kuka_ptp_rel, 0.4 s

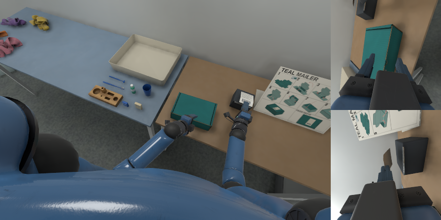R joints 13 3 71 5 15 85, 637 -348 933, 97 -24 -3, -3 1 -100, 0. L joints -35 -7 103 0 -48 -71, 468 -60 910, 61 -43 -66, -70 10 -71, 62. Torso joints 763. Base. Camera 94 15 1671, 48 11 -87, 22 -98 0

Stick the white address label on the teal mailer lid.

R: PTP_REL {A1 -1.75, A2 -1.15, A3 1.46, A4 6.26, A5 0.79, A6 -5.58}
R: GRIP(0.0)
L: PTP_REL {A1 1.85, A2 1.07, A3 0.02, A4 2.16, A5 -1.42, A6 -2.39}
